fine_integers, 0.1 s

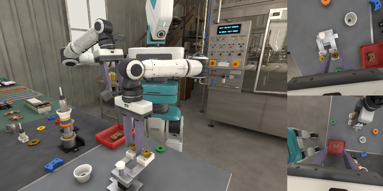R 403 -120 251, 9 19 -98, 91 -41 0, 61. L 585 18 98, 0 0 -100, -50 -87 0, 38. Base. Camera 1008 165 405, -93 -24 -28, -25 97 -1
40340,-12007,25068,-25380,-16324,-2703,6105,58491,1821,9759,30364,-8052,-11,3835,0,0,0

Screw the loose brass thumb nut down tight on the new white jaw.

40340,-12013,25068,-25380,-16326,-2705,6105,58491,1821,10359,30358,-8072,-12,3835,3,3,4
